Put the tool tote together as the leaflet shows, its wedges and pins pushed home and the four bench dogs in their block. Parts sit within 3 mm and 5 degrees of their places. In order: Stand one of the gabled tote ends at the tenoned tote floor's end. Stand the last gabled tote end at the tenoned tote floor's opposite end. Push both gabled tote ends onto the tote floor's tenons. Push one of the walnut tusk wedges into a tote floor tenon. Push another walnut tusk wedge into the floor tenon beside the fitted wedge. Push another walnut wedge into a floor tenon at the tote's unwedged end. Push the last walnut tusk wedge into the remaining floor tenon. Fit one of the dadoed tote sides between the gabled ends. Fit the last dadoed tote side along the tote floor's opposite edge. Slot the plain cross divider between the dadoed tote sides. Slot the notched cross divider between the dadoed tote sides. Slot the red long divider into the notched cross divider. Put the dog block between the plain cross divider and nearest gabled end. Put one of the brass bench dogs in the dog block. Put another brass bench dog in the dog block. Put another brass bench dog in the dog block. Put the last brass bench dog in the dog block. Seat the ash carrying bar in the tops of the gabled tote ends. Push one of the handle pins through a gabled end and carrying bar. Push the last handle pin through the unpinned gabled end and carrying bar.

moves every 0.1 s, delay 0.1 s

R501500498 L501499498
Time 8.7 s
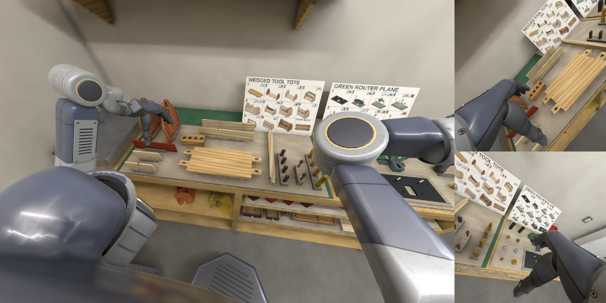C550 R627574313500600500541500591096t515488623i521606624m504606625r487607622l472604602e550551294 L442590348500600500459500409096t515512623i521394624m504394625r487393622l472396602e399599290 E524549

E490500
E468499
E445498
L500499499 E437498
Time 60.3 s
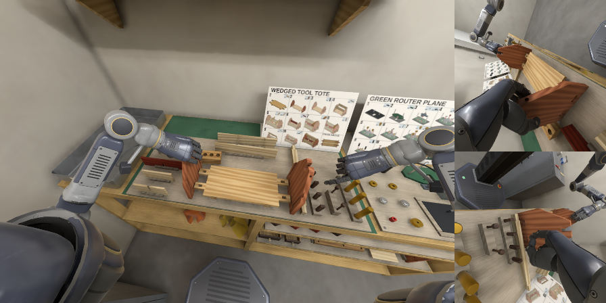C549 R603619327497587549407516466000t533578594i529610621m505540564r490537559l478538554e623589243 L464611337508588546404494529039t515480624i521426625m504426625r487426622l472424609e395606277 E509549

L500498499
L500488499
L499475499
L499463499
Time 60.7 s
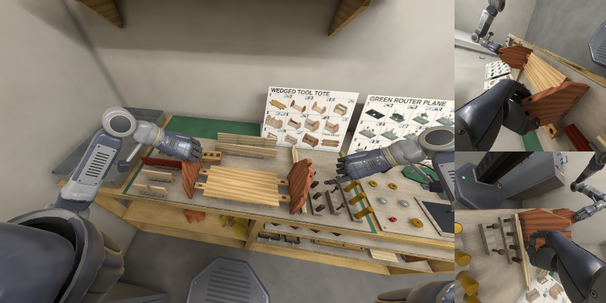C549 R603619327497587549407516466000t533578594i529610621m505540564r490537559l478538554e623589243 L464608338508588546404494528040t515480624i521426625m504426625r487425622l473423609e395605278 E509549

L499456500501501500500e492469522
L494463503501504500500e493473516
L488476507502507500500
L479490513504511500500
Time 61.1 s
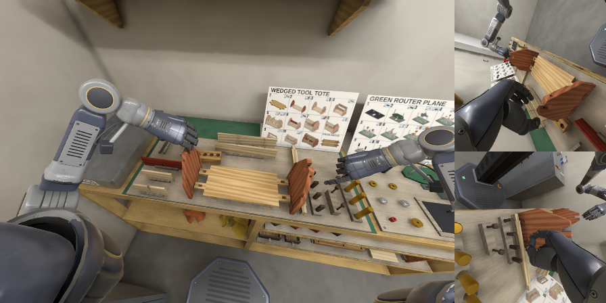C549 R603619327497587549407516466000t533578594i529610621m505540564r490537559l478538554e623590243 L462592339510588547406494532040t515481624i521426625m504426625r487425622l473423609e392594286 E509549

L472499518505515500500
L469503520505516500500
L471503519506516500500e498493503
L477502515505513501500e494487501
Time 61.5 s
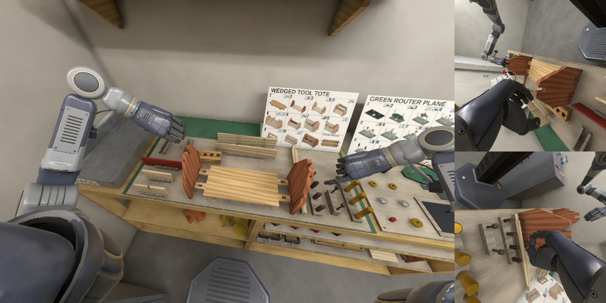C549 R603619327497587549407516466000t533578594i529610621m505540564r490537559l478538554e623589242 L451591347521584550415491552040t515481624i521426625m504426625r487425622l473423609e392592287 E509549

L483501511503509501500e493484500
L491500505e496490500
L497499500501501500500
hold
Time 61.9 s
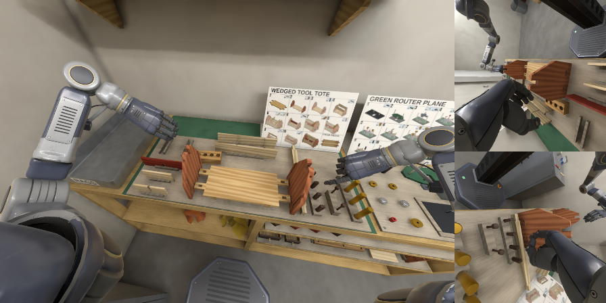C549 R603619327497587549407516466000t533578594i529610621m505540564r490537559l478538554e623589242 L445592351527582550421489561040t515481624i521426625m504426625r487425622l473423609e390587287 E509549

hold
L500500499i500499500
Lt515495500i501489501m500495501r500499500
Lt541473493i502468497m500482503r499488501l498496500
Lt552452477i504446483m500448496r498471500l495487498
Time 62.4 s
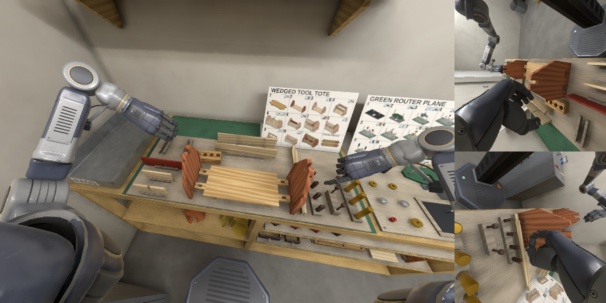C549 R603619327497587549407516466000t533578594i529610621m505540564r490537559l478538554e623589242 L445592351527582550421488561041t518480625i521423625m504425625r487425622l473423609e390587286 E509549

Lt537437461i504449477m501432480r496443485l491469489
Lt501437455i503466478m501450480r497448480l491464482
Lt488460469i502484486r498468482l493470480
Lt490484488i501496496m500491492r499489491l497489491
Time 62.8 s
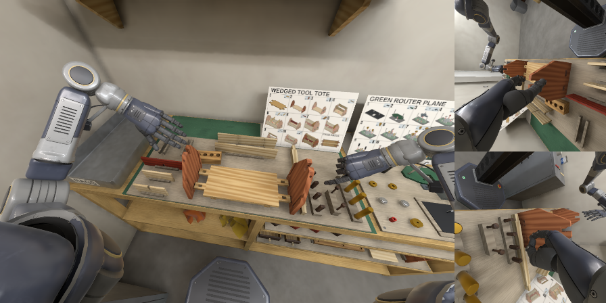C549 R603619327497587549407516466000t533578594i529610621m505540564r490537559l478538554e623590242 L445592351527582550421488561039t572416588i525364605m504358613r484371612l464394600e390587286 E509549

Lt496499501i501503503m500503502r499496496l499497496
Lt495508511i502510509m500550519r501522513l500509507
Lt487514516i502522516m501598499r505577511l506543515
Lt478519516i502525516m501596458r507600473l514576493
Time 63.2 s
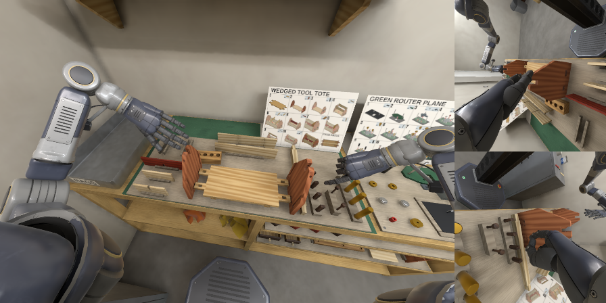C549 R603619327497587549407516466000t533578594i529610621m505540564r490537559l478538554e623590242 L445592351527582550421488561021t559401579i527364604m504365616r483364606l461383591e390587286 E509549

Lt479515510m500556442r505573445l516569460
Lt485509503m500515461r503527445l515535451
Lt494503500i500504502l507505471
Lt499502500m500500493l500500493
